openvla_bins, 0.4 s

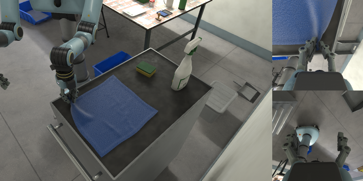R -699 -23 927, -7 67 74, -100 -6 -4, 104. L -296 43 844, -11 73 68, -72 42 -56, 6. Camera 1665, 7 -67 -74

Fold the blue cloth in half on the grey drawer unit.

128 128 128 128 128 128 255 154 83 118 88 129 153 12
